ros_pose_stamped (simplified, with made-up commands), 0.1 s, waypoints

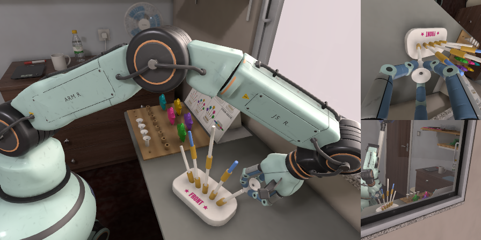R 281 -455 188, 5 51 -86, 61 67 43, 11, tips 0 -14 146, 10 7 146, -12 7 146. Base. Camera -148 -546 652, 66 51 -56, 62 -78 3
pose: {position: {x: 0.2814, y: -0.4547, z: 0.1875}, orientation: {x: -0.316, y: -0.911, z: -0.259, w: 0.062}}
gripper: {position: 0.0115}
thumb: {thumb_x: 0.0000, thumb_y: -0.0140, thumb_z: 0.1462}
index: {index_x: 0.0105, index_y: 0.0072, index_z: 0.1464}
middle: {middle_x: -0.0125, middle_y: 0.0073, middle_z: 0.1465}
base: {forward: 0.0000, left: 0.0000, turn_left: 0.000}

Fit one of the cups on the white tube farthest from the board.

pose: {position: {x: 0.2816, y: -0.4479, z: 0.1756}, orientation: {x: -0.315, y: -0.910, z: -0.262, w: 0.064}}
gripper: {position: 0.0000}
thumb: {thumb_x: 0.0000, thumb_y: -0.0057, thumb_z: 0.1423}
index: {index_x: -0.0007, index_y: 0.0000, index_z: 0.1405}
middle: {middle_x: -0.0014, middle_y: 0.0010, middle_z: 0.1402}
base: {forward: 0.0003, left: 0.0001, turn_left: 0.001}
